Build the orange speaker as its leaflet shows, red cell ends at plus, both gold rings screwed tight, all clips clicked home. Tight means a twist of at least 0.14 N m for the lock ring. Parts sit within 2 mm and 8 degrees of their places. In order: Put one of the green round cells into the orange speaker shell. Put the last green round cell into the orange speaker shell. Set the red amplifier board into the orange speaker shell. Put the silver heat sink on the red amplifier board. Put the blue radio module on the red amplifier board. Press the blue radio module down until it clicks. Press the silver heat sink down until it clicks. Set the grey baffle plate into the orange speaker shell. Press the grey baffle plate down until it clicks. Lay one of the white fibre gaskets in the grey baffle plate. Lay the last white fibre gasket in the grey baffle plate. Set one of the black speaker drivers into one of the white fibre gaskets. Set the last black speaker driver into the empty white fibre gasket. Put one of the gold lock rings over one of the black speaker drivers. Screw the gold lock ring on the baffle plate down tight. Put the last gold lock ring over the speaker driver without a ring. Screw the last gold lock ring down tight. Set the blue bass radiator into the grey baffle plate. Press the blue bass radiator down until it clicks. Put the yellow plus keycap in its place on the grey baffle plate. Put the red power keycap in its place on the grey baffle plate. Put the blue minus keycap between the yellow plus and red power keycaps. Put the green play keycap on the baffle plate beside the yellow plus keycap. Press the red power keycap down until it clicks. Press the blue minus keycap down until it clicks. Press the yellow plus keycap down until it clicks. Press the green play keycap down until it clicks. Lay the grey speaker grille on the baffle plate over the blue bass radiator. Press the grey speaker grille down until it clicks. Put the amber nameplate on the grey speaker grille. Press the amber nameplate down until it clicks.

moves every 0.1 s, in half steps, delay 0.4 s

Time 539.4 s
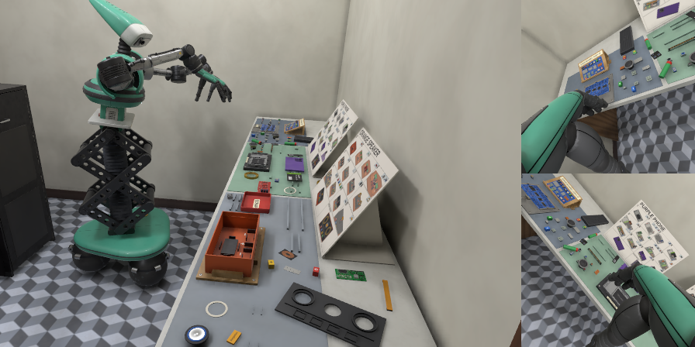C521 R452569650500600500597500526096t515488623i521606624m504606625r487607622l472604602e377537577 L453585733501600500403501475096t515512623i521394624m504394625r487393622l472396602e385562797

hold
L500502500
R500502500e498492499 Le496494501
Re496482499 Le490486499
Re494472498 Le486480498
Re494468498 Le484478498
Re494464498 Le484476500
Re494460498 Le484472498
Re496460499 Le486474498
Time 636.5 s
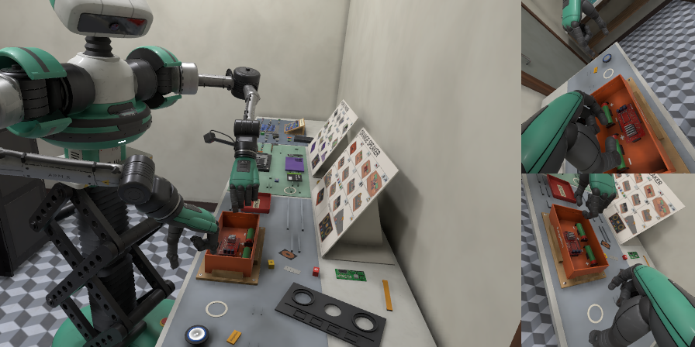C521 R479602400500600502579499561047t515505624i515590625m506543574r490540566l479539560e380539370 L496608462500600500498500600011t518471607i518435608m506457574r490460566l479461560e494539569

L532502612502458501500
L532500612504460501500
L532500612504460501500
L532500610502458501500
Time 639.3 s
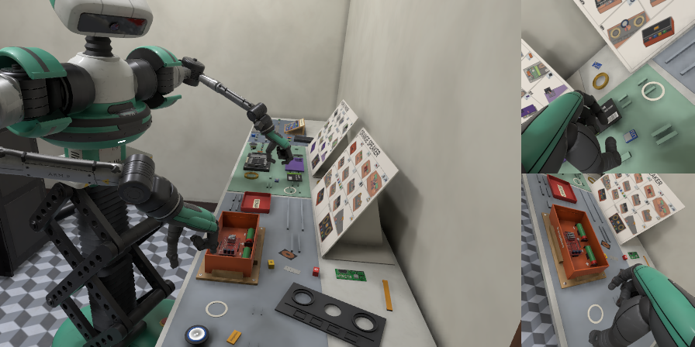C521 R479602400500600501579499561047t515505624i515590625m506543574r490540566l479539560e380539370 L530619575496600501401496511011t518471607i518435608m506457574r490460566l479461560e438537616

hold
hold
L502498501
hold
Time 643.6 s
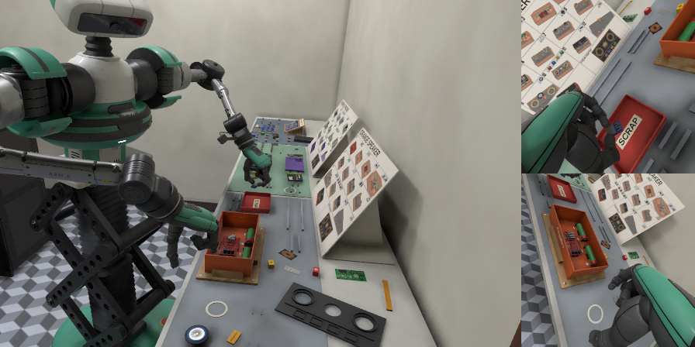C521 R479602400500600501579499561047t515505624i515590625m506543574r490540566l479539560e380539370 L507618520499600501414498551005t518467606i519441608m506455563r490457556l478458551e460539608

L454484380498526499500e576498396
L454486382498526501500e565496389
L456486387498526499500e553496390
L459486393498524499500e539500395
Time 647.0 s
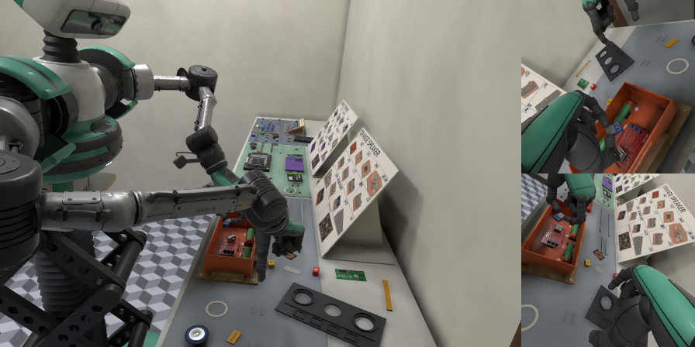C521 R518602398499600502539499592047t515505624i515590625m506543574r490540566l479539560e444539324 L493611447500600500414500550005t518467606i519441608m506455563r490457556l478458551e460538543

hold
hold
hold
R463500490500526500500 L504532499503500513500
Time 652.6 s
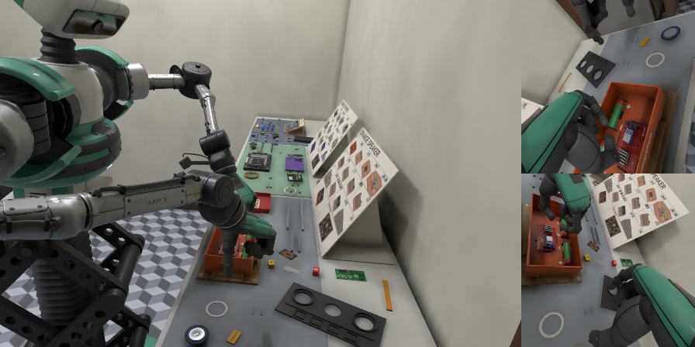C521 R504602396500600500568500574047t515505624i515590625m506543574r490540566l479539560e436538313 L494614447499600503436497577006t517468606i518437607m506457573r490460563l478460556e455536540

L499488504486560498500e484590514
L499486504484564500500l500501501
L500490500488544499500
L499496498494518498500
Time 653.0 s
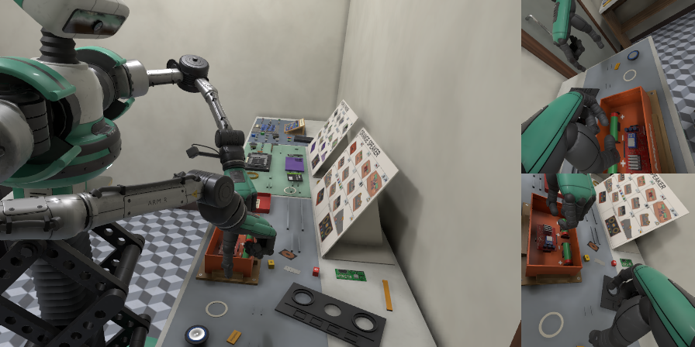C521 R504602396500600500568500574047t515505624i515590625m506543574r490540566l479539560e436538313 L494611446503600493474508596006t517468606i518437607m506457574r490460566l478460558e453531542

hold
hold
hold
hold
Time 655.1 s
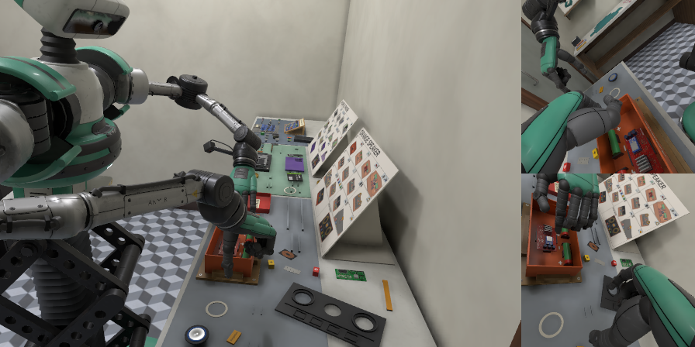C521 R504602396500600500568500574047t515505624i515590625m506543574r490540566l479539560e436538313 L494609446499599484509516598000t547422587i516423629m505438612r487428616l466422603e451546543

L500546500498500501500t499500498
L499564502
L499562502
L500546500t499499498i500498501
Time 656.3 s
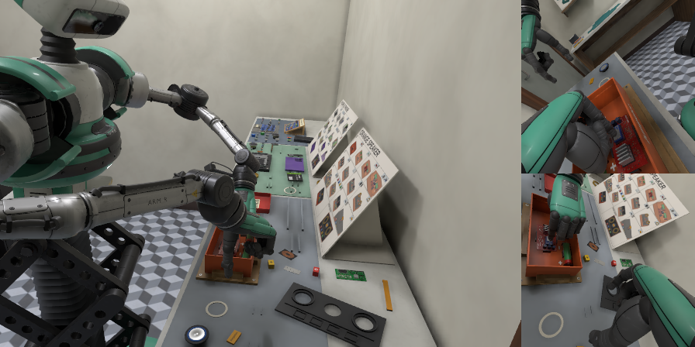C521 R504602396500600500568500574047t515505624i515590625m506543574r490540566l479539560e436538313 L494625446498598482509518598000t521456580i518453624m506456574r490460566l478462560e452554541

L500514506
L501498504
L499486502i499496501
L501480513i499496501
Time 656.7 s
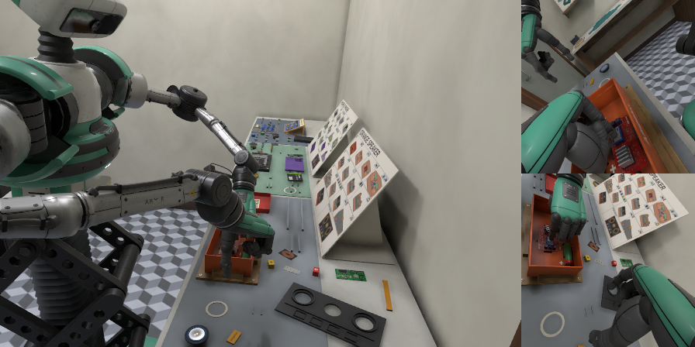C521 R503602396500600500568499574047t515505624i515590625m506543574r490540566l479539560e436538313 L494625446499598481509519598000t521456580i518456623m506456574r490460566l478462560e452555540

L500482531i500498501
L499488543e481486524
L501494542i500499500
L502500530
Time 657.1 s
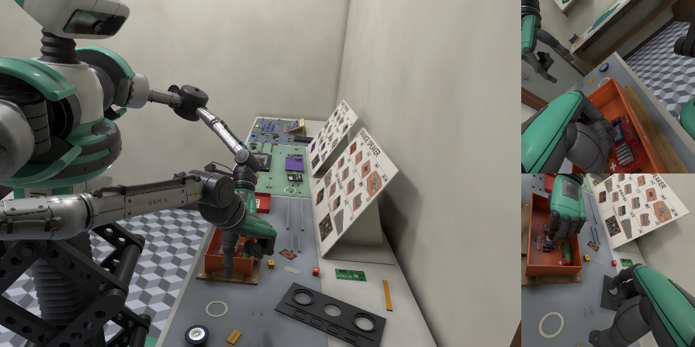C521 R504602396500600500568500574047t515505624i515590625m506543574r490540566l479539560e436538313 L494624446498598482509518598000t521456580i517453624m506456574r490460566l478462560e451554541

L500510515
L499520504
L500526500
L500528500i499497501
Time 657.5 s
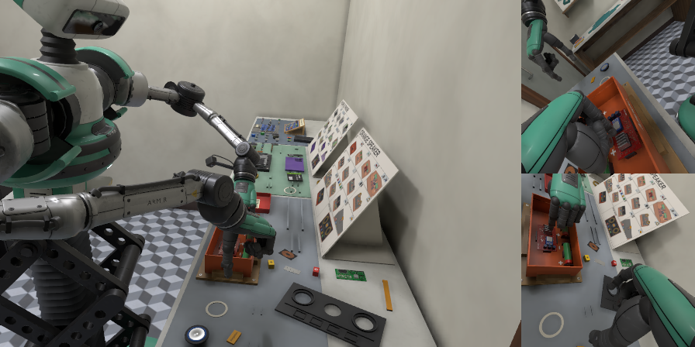C521 R504602396500600500568500574047t515505624i515590625m506543574r490540566l479539560e436538313 L494622453499598482509518598000t521456580i517452625m506456574r490460566l478462560e448552545

L499536502
L499540504
Li499496502
L498538506i499496502
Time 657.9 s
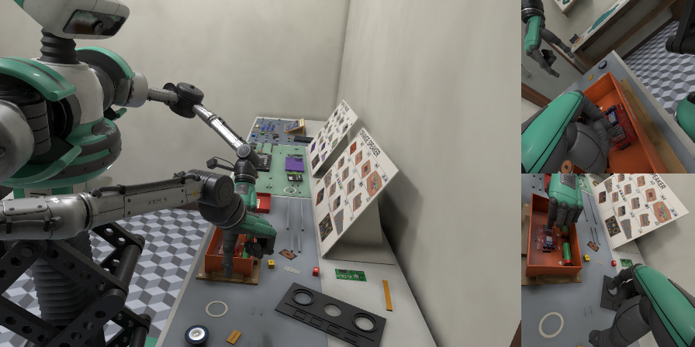C521 R504602396500600500568500574047t515505624i515590625m506543574r490540566l479539560e436538313 L495624455498598482509518598000t521456580i517452624m506456574r490460566l478462560e447553545

L499538504
Li499496501
L502538509
L501538511i499495501
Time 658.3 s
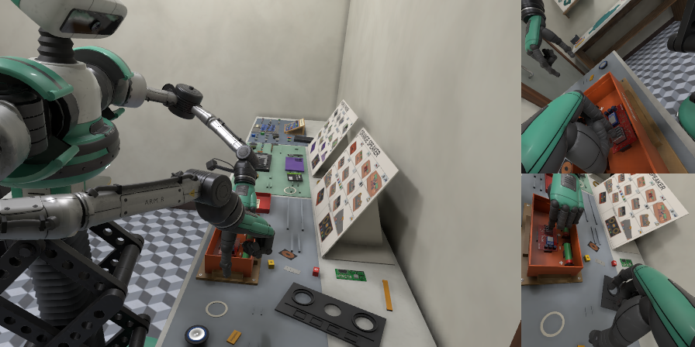C521 R503602396500600500568499574047t515505624i515590625m506543574r490540566l479539560e436538313 L495625455499598481509519598000t521456580i518455623m506456574r490460566l478462560e447554545

L501538513i499492503
L497538512i498491503
L496538507
Li499494502
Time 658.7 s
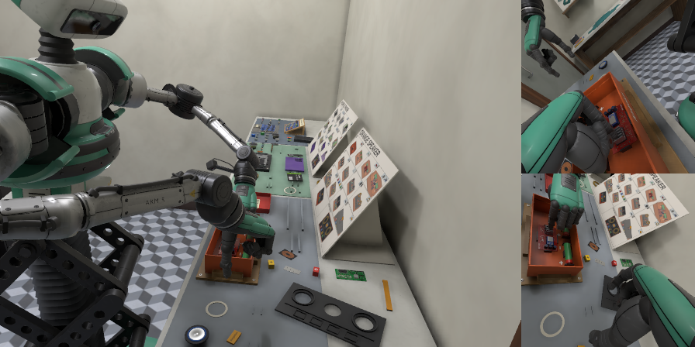C521 R503602396500600500568500574047t515505624i515590625m506543574r490540566l479539560e436538313 L495625454499598482509518598000t521457580i518457623m506456574r490460566l478462560e447554545

L499540504i499494502
L499530504i499493502
L499512504
L499496504i499493502e501488502
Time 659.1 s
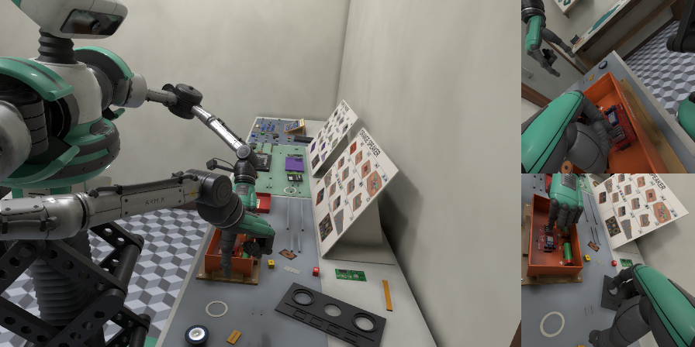C521 R503602396500600500568499574047t515505624i515590625m506543574r490540566l479539560e436538313 L495625455499598481509519598000t521456580i517454624m506456574r490460566l478462560e447554545

L500482500i499493502
L498460491
L497434481i500501500
L497430466i500503499
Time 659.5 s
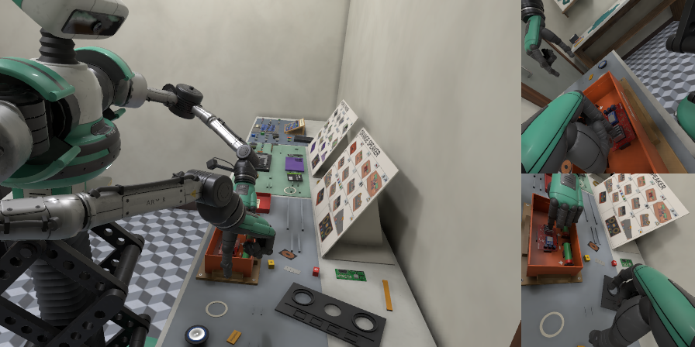C521 R504602396500600500568500574047t515505624i515590625m506543574r490540566l479539560e436538313 L495625456498598482509518598000t521456580i517452624m506456574r490460566l478462560e447554545

L499446452502500501500e526470482
L499470456i500502499
L500486477i500501500
hold
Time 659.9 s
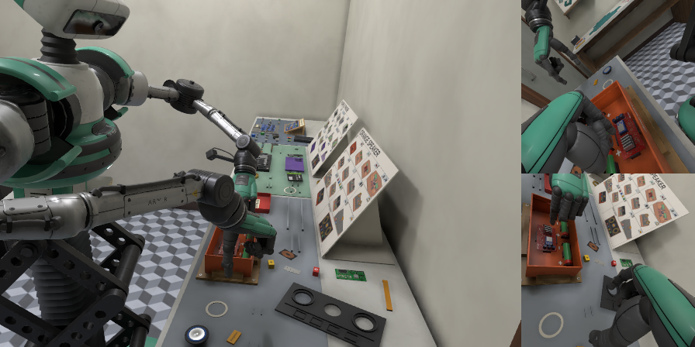C521 R504602396500600500568500574047t515505624i515590625m506543574r490540566l479539560e436538313 L495615453499598482509518598000t521456580i517449625m506456574r490460566l478462560e447550546

hold
L500500500
Rt500499500
Rt500496500i500505500
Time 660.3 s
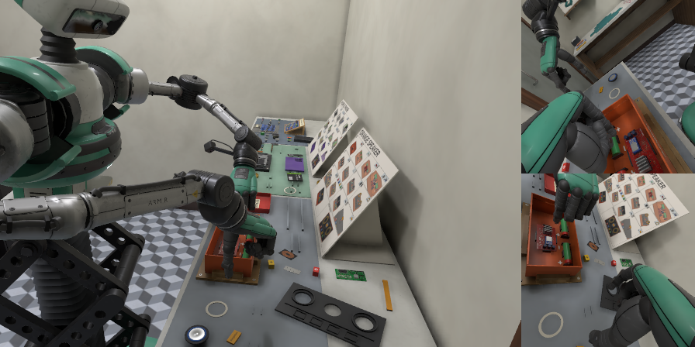C521 R504602396500600500568500574047t515505624i515590625m506543574r490540566l479539560e436537313 L494609446498599484509516598000t521456580i517452624m506456574r490460566l478462560e451546543

Rt500490500i500511500
Rt500486499i500514499
Rt500487498i500511498
hold
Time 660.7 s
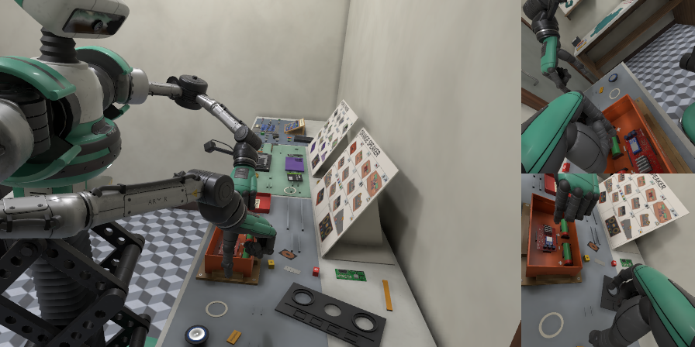C521 R504602396500600500568500574047t515505624i515590625m506543574r490540566l479539560e436537313 L494609446498599483509517598000t521456580i517452625m506456574r490460566l478462560e451546543

hold
Rt500499500
hold
R500500500t500507502i500498501 L499498504
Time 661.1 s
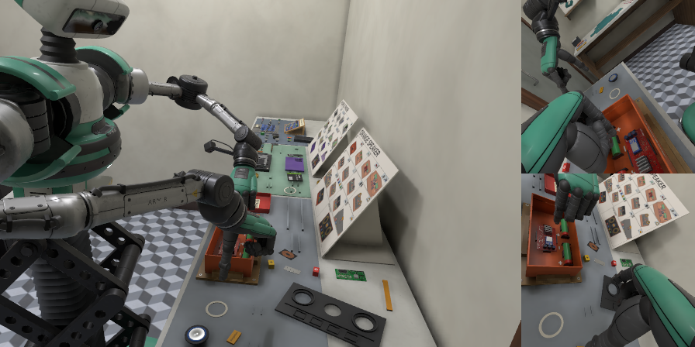C521 R504602396500600500568500574069t515490623i515604624m506543574r490540566l479539560e436537313 L494609446498599483509517598000t521456580i517452625m506456574r490460566l478462560e451546543

R517506498499498502500t500513502i500493501 L497496532504482499500
R538514496499494504500t500511501i500489500 L495492571508458500500
R555520496497490503500t500510499i500489497 L493488602510442501500
R566522495495488503500t500508495i500491492 L492486614510434501500e403456567
R570524494495488503500t500511488i501489484 L491486616510432503500
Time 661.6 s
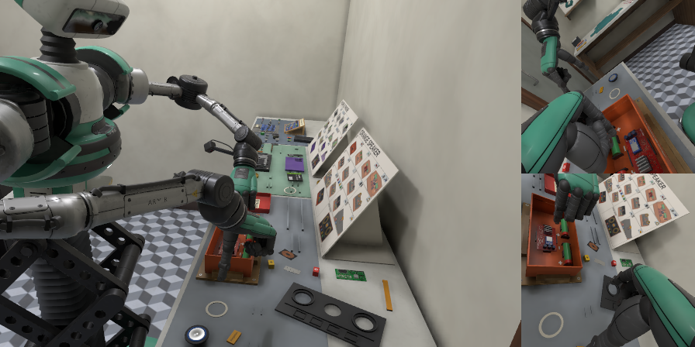C521 R504602396500600500568500574069t515489623i515602625m506543574r490540566l479539560e436537313 L494609446498599483509517598000t521456580i517452625m506456574r490460566l478462560e451546543

R571524492497488503500t501512484i501489485 L492484614509432505500
R571524492497488503500t501510486i501490490e556504536 L493486610511434507500
R571526492495488503500t501511492i501490496 L494488606510436509500
R572524493495488503500t501510497i501494499 L496490592506446508500
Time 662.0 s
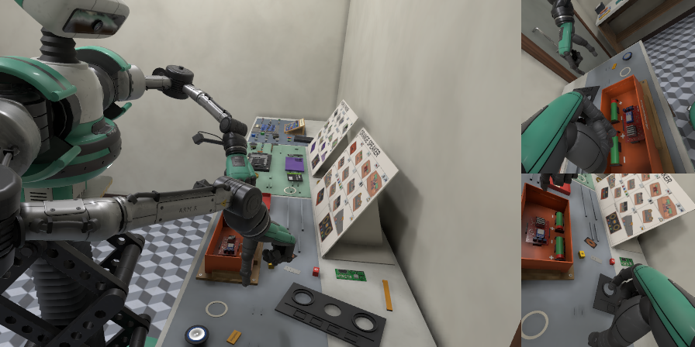C521 R515606395497600498563503578047t515504623i515587623m506543574r490540566l479539560e445538317 L493607466504599490472510595000t521456580i517452625m506456574r490460566l478462560e435539556

R571524492495490503500t500505499i500495500 L496492574505456505500
R566526493495490503500i500498500 L498496545505474504500
R560526494495490503500i500498500 L500498516503490503500
R549526495496492501500t500501500
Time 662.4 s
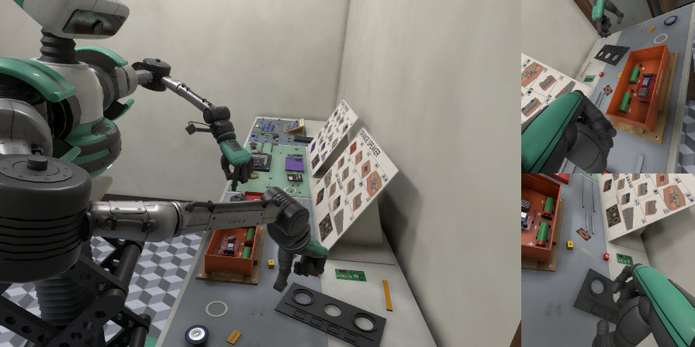C521 R529611394494600495556507583026t516518607i516573608m506543574r490540566l479539560e457540324 L492604489503600498430503572000t521456580i517452625m506456574r490460566l478462560e415536564

R539528494496494499500t500499500
R526528497498496499500t501505499i501494498m500500498r500500498l500501498
R513528499t500501500i500499500m500501500r499500500l500500499
R502518499t501505499i501496499m500500499r500500499l500500499
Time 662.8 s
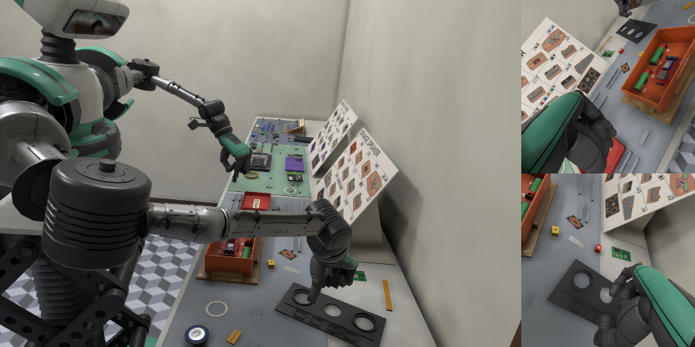C521 R543617392492599492549511587018t516523606i517569608m506543574r490540566l479539560e468544334 L492603500500600500417500556000t521456580i517452625m506456574r490460566l478462560e407537565

Rt500500501i499503501m500500501r500500501l500500501
hold
R500500500
R500502500
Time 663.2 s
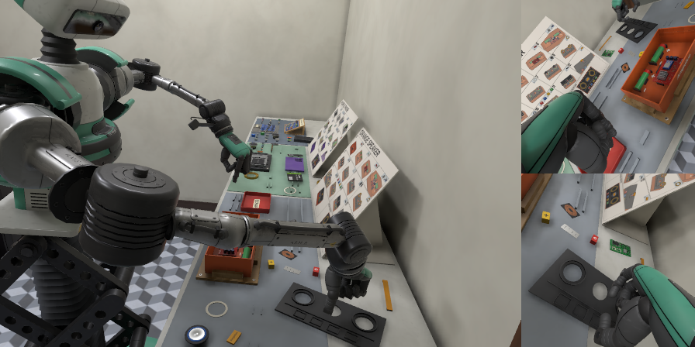C521 R549623392492599490546513588014t517526606i518565607m506544573r490540565l479539559e472548341 L492603499500600501417500556000t521456580i517452625m506456574r490460566l478462560e407537565

R500520506e508502510
R500544515499500502500
R501552513
R499546504 L499500502
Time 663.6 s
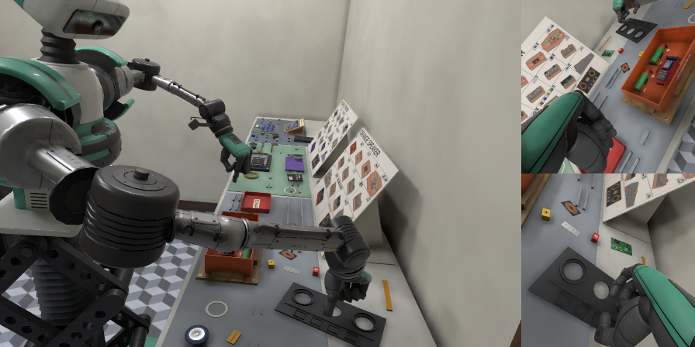C521 R549624391492599490546513588015t517526607i517568607m506543574r490540566l479539560e472548341 L492603499500600501417500556000t521456580i517452625m506456574r490460566l478462560e407537565

R499526498
hold
hold
hold
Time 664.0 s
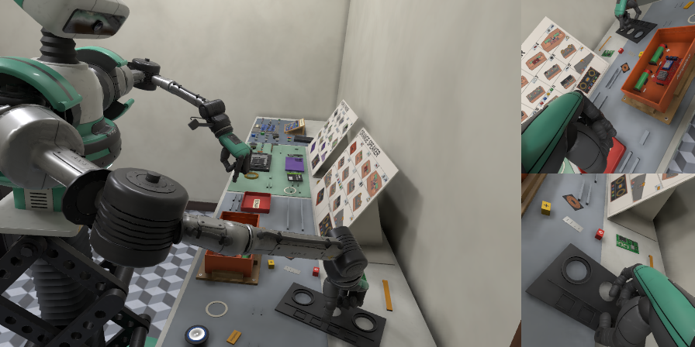C521 R549631393491599490546513588015t517526607i517568608m506543574r490540566l479539560e474551344 L492603499500600501417500556000t521456580i517452625m506456574r490460566l478462560e407536565

Rt500502500i500498500
Rt501505500i501495500
Rt500505500
Rt500504500i500495500
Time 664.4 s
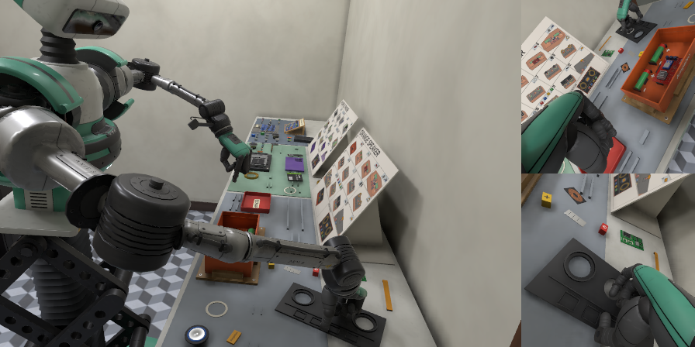C521 R549634393491599490546513588015t517526606i517568608m506543574r490540566l479539560e474553345 L492603500500600501417500556000t521456580i517452625m506456574r490460566l478462560e407536565

Ri500495500
Ri499500500
Rt500498500i500499499
Rt500501499i501496498m500500499r500500498l500500499
Rm500500497r500500497l500500497
